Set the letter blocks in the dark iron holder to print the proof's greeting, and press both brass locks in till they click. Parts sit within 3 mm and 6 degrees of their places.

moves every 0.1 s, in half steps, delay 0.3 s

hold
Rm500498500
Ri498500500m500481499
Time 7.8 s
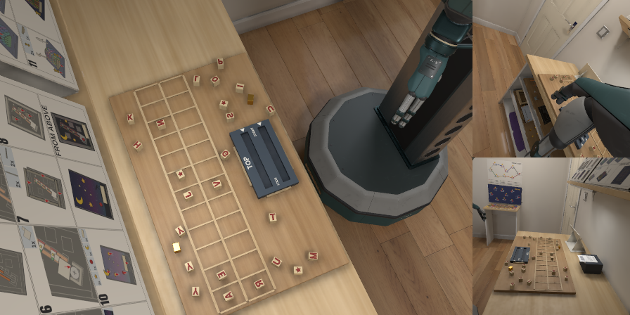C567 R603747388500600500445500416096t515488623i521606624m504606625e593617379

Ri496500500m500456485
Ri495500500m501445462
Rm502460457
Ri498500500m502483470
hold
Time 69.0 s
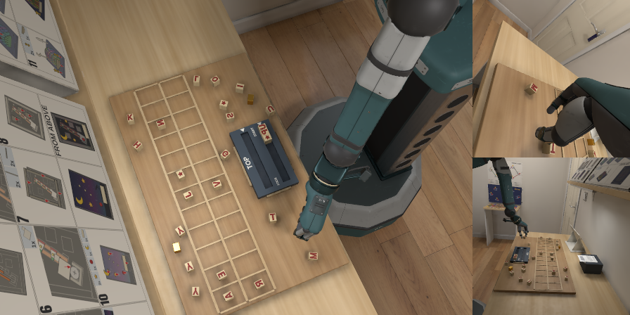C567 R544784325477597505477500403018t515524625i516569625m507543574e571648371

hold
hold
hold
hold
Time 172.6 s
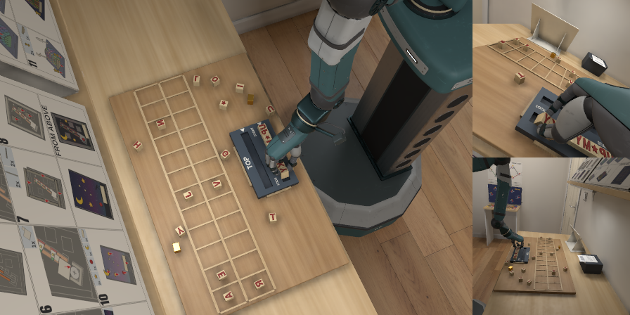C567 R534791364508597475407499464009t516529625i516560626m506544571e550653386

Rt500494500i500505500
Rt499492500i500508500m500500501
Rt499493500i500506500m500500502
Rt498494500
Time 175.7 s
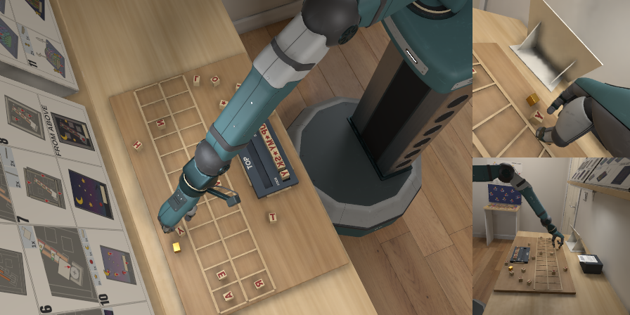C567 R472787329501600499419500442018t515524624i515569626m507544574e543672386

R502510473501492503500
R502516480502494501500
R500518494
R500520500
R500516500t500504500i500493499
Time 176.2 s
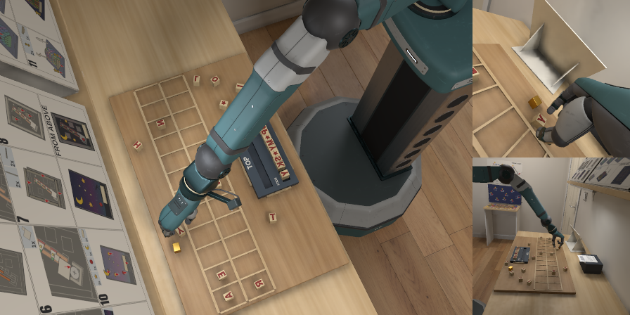C567 R473788326500600499420499440018t515524624i515569626m507544574e543674385

R500510500
Rt500504500i500494500
Rt500504500i501496500
Rt500504500i501496500
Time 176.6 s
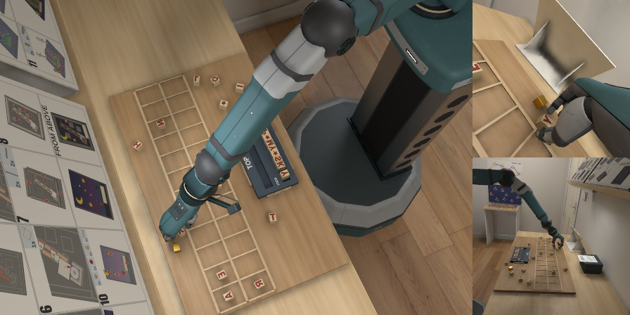C567 R473792325500600500421500439016t515525624i515568626m507544574e543678384

Rt500504500i501495500
Rt500504500i500495500
Rt500501499i500498499
R500496500t500502499m500500498
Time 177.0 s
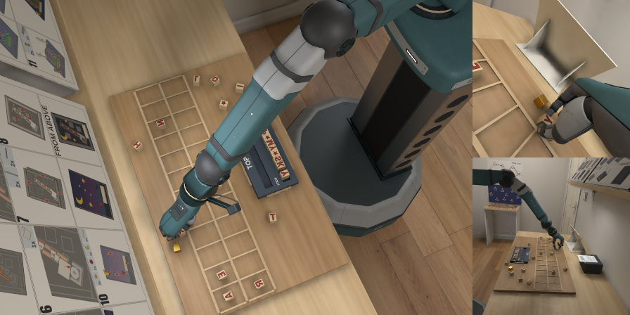C567 R472792325500600500421500439007t515530624i516561625m507544574e543678384

R501478504m500500497
R504456514500502500500t500503500i500498500
R514456544500504500500
R523466576500508500500
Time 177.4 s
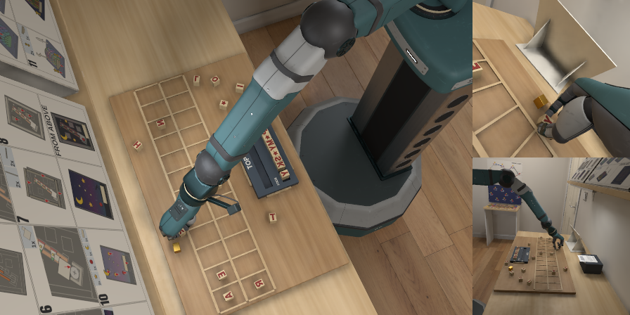C567 R472792325500600500421500439006t515531624i516559625m507544574e543678384

R527478594500510500500
R530486599501512498500
R529488601501512498500t500503499i500496499m500500499
R529488603501512498500
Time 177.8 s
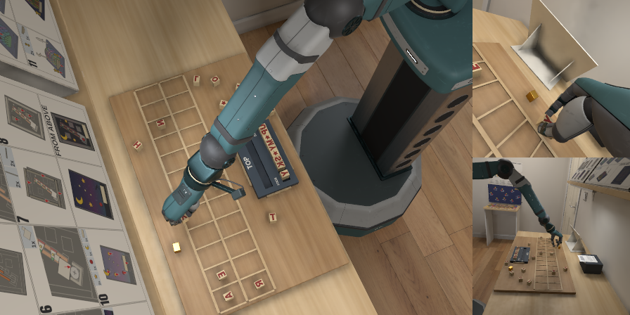C567 R475784334499600499419499442006t515531625i516560626m507544571e543665388

R529494603501514498500
R529500603501514498500
R529508603501514498500
R529512603501516498500
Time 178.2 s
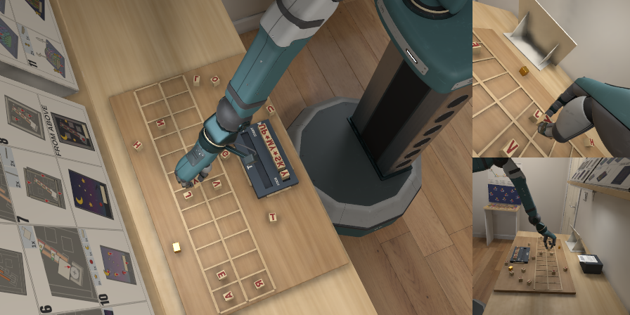C567 R482781355499600499414499449005t515531624i516559626m507544571e543653396

R528512605500518500500
R527512603500518500500
R527522596503516499500
R522532584503514499500
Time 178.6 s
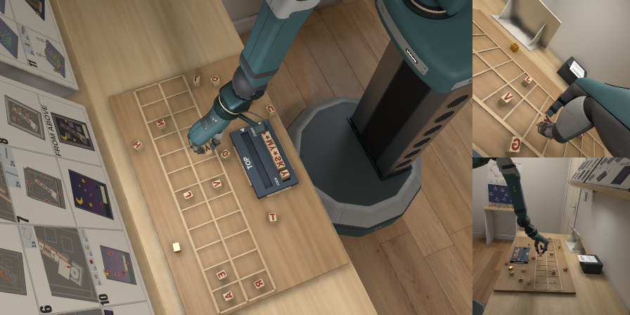C567 R488782377500600499409500459005t515531624i516559626m507544570e541647405

R514540555500510500500
R505540525
R500528508
R499514504500502500500
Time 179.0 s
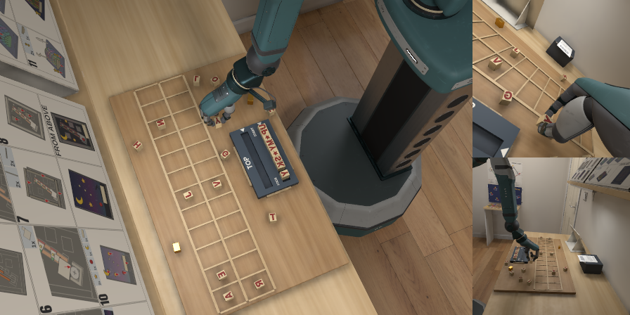C567 R494786397500600500404500471005t515531624i516559626m507544570e538648414

R499504504490514497500
R501502504480530496500
R501504504472540496500
R501504504465546498500
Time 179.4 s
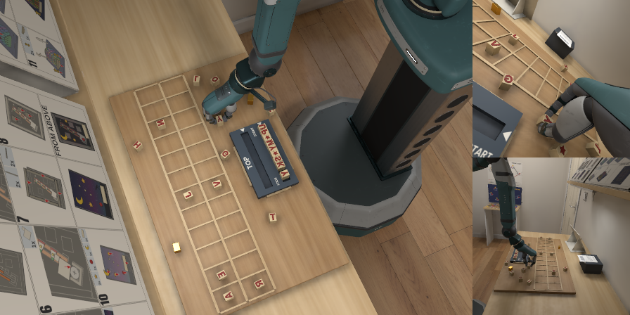C567 R495793400500600499404499473005t515531624i516559626m507544570e535653415

R501504504462548501500
R503504505461546505500
R505504504457544510500
R505506504456542514500
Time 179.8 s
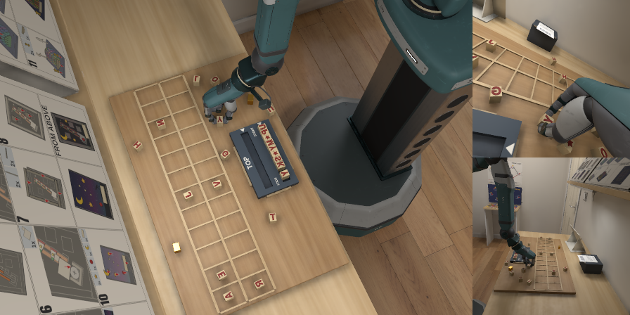C567 R495793400500598480400500501005t515531624i516559626m507544570e534655416

R503506503460534513500
R503506503467526513500t500502499i500498499
R503504503481514509500t500501500i500499500
Rt500499500i500501500
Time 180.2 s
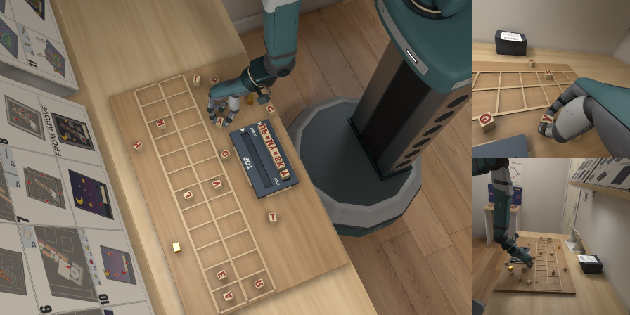C567 R495793399483587453406500534005t515531624i516559626m507544570e531662417

R500500500499500502500t500497500i500503500
Rt500495500i499505500
R500500500500500500500t500492500i499511500m500500502
Rt500496500i499508500
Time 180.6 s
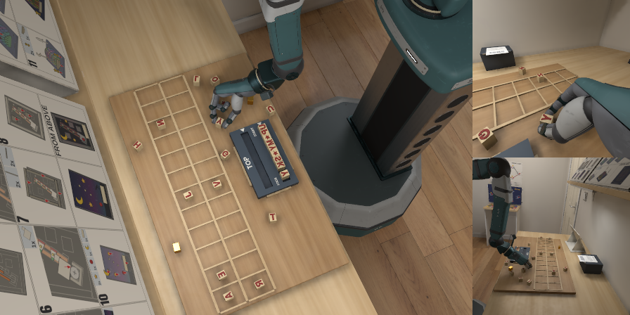C567 R495794399472577443411500545006t515531624i516560626m507544570e529667417

Ri500505500m500500502
Rm500500502
hold
R498498499t500499500i500501500
